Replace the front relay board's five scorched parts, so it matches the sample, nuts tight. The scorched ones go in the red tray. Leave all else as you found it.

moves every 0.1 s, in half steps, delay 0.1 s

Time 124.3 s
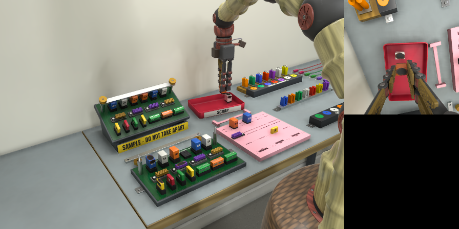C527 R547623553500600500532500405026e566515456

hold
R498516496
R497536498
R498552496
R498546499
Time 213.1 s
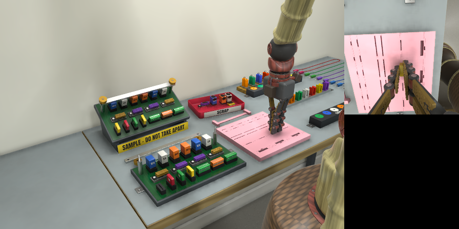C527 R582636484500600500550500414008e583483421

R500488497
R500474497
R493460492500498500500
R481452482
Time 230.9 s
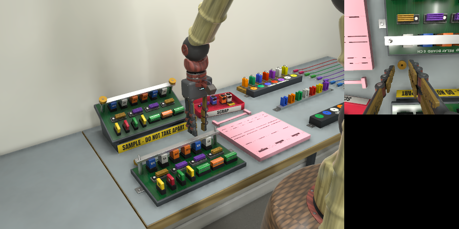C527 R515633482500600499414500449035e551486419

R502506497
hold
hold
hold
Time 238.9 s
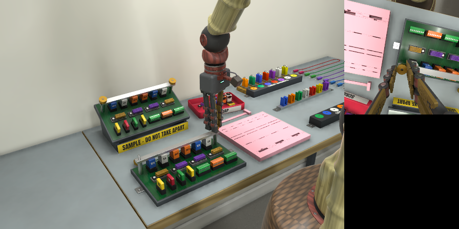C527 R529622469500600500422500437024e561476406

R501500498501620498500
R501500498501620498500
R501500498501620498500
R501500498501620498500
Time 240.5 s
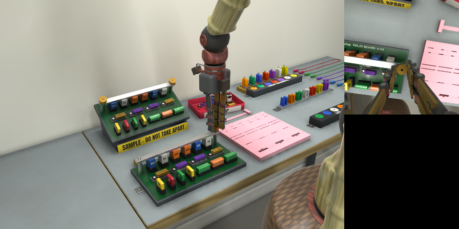C527 R528622469500600499576500565024e561476407

hold
R503496500500500500500
hold
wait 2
R503498500500500500514
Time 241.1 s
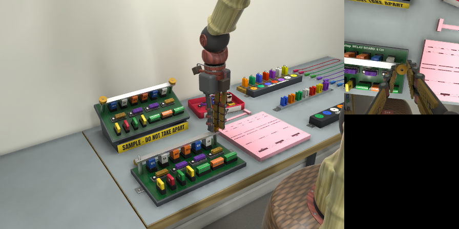C527 R528622469500600499577501564024e561476406

hold
hold
hold
hold
hold
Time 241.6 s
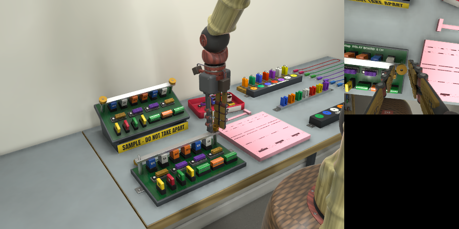C527 R528622469500600499577501564038e561476407

R501496498500482500500
R502498497502440501500
R503498500502402501500
R504498498500382500500
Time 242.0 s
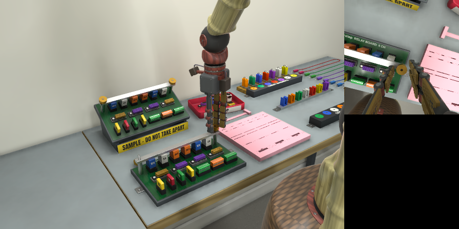C527 R528623469500600500558500582038e561476406

R503498500500380500500
R501498498499380502500
R501498498499380502500
R503496500500380500500
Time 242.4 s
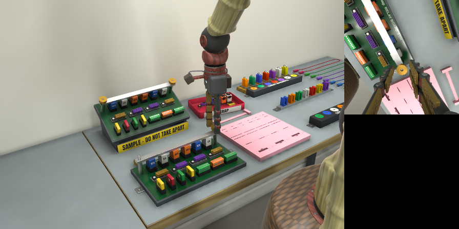C527 R528623469500600500479500598038e561476406

R503496500500380500500
R501496498500380500500
R501498498499380502500
R501498498499380502500
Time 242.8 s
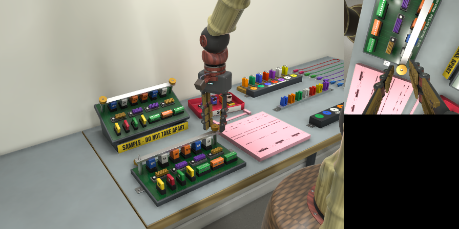C527 R528623469500600500413500550038e561476406

R503498500499382502500
R503496500500382500500
R503496500500380500500
R501496498500380500500
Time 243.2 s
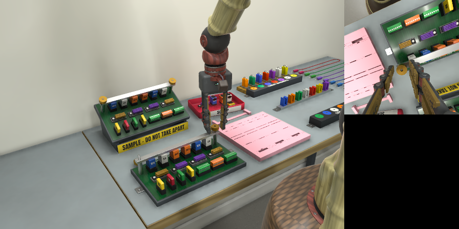C527 R529623469500600500404500471038e561476406

R501498498500380500500
R501498498500380500500
R503498500499380502500
R503496500499380502500
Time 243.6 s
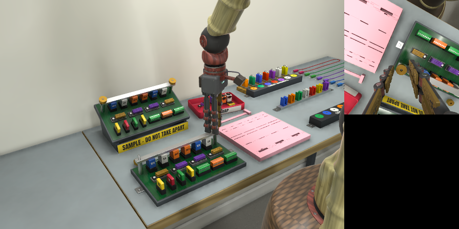C527 R528623469500600500458500409038e561476406

R503496500500380500500
R501496498500380500500
R501498498500380500500
R501498498499380502500
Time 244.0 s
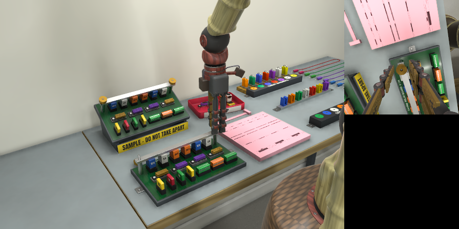C527 R528623469500600500538500408038e561476406

R503498500499380502500
R503496500499382502500
R503496500500382500500
R501496498500380500500
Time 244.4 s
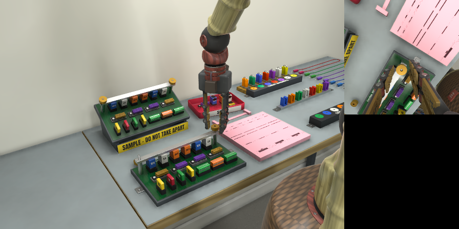C527 R529623469500600499594500465038e561476407

R501498498500396500500
R502498497499440502500
hold
R503496500500498500500
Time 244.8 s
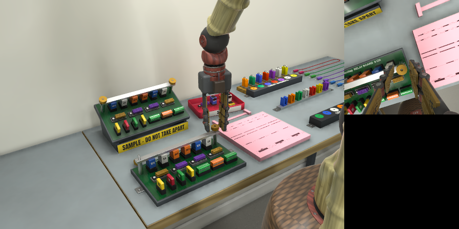C527 R528623469500600499597500522038e561476407

hold
hold
R502498497502500501476
hold
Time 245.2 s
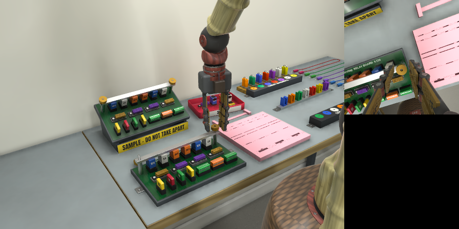C527 R528623469501600500597500522038e561476407

hold
hold
hold
hold
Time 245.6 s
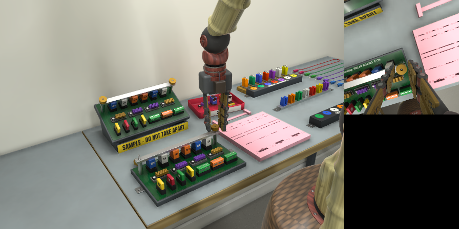C527 R529623469500600500597500523029e561476406

hold
hold
hold
hold
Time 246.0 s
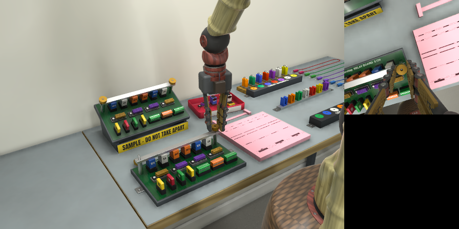C527 R529623469500600500597500523024e561476406

R503496500500504500500
R503496500500538500500
R503496500500582500500
R503496500500610500500
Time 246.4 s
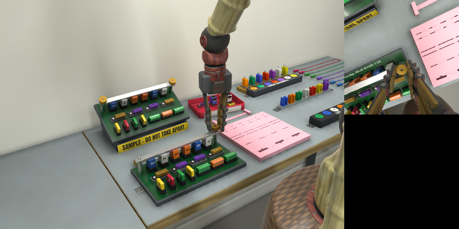C527 R528623469500600500600500506024e561476406

R503496500500618500500
R503496500501620498500
R503496500501620498500
R503496500501620498500
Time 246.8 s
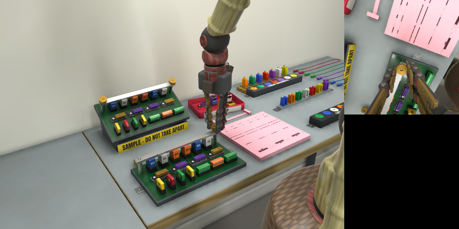C527 R528623469500600500573500432024e561476406

R503496500500620500500
R504496498500620500500
R504496498501620498500
R504496498501620498500
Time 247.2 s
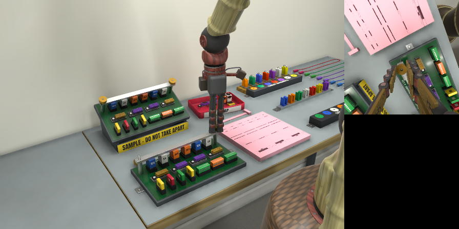C527 R528623469500600500499500400024e561476406

R504496498501620498500
R504496498501620498500
R504496498501620498500
R504496498501620498500
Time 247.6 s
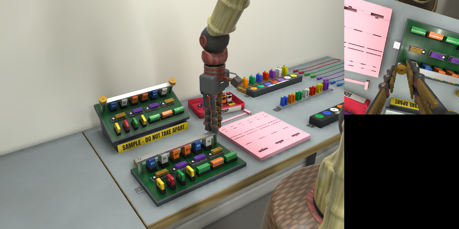C527 R528623469500600500426500433024e561476407

R502496497501620498500
R502496497501620498500
R502496497501620498500
R502496497501620498500
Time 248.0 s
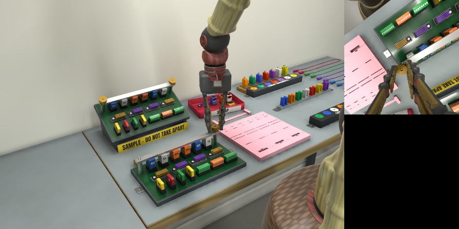C527 R528623470500600500400500510024e561476407

R502496497501620498500
R502496497501620498500
R502496497501620498500
R501498498500620500500
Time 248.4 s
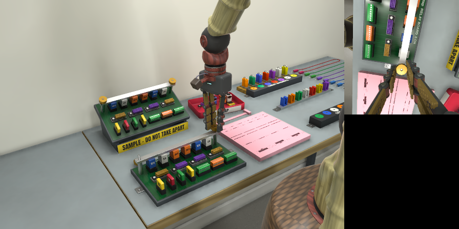C527 R529623469500600500440500580024e561476407

R501498498500620500500
R501498498501620498500
R501498498501620498500
R501498498500620500500
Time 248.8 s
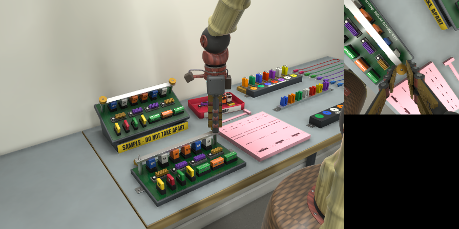C527 R529623469500600500519500598024e561476407

R501498498500618500500
R501498498501582498500
R501498498501538498500
hold
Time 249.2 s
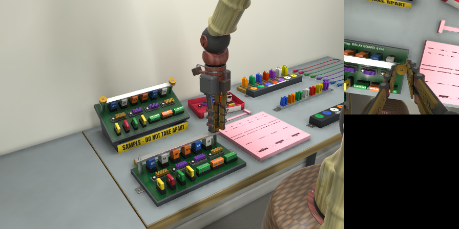C527 R529623469500600500575500566024e561476407

hold
R501498498500500500514
hold
hold
hold
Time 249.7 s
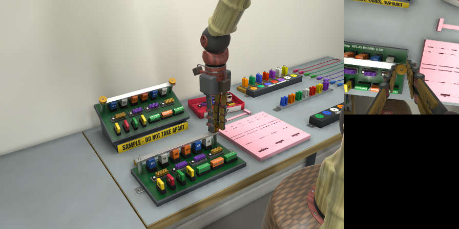C527 R529623469500600500577500564024e561476407

R503496500
hold
R503496500500498500500
R501496498500462500500
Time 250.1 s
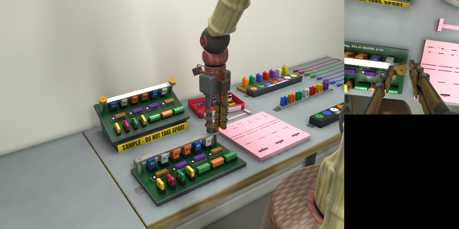C527 R529623469500600500576500565038e561476407

R501498498500418500500
R501496498500388500500
R503498500499382502500
R503496500499380502500
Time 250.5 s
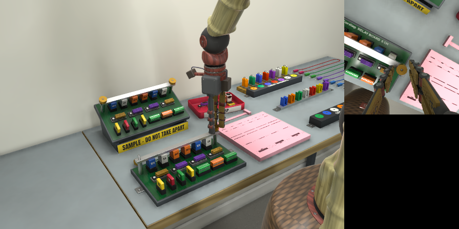C527 R528623469500600500540500592038e561476407

R503498500499380502500
R501496498500380500500
R501496498500380500500
R501496498499380502500
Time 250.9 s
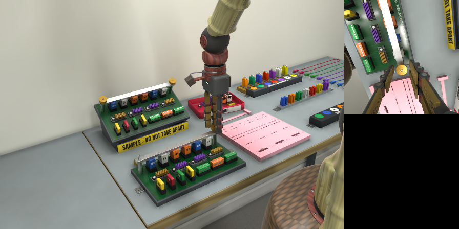C527 R529623469500600500459500591038e561476407

R503498500499380502500
R503498500499380502500
R503498500500380500500
R503496500500380500500
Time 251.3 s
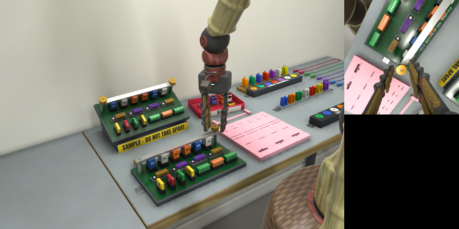C527 R528623469500600500405500531038e561476407

R501496498500380500500
R501496498499380502500
R501498498499380502500
R503498500500380500500
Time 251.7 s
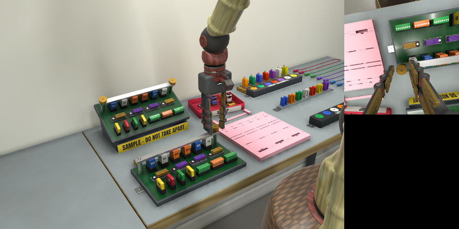C527 R528623469500600500413500451038e561476407

R503498500500380500500
R501496498500380500500
R501496498499380502500
R501496498499380502500
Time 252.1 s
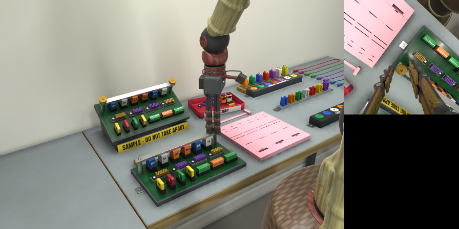C527 R528623469500600500478500403038e561476407

R504498498500382500500
R503498500500382500500
R501498498500380500500
R501496498499380502500
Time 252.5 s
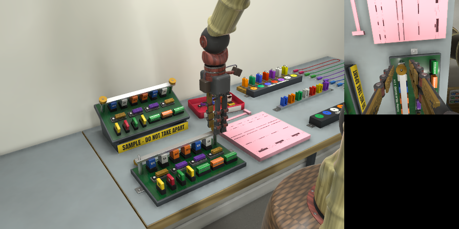C527 R529623469500600500556500417038e561476407

R503496500499380502500
R503496500499380502500
R503498500500382500500
R501498498500418500500
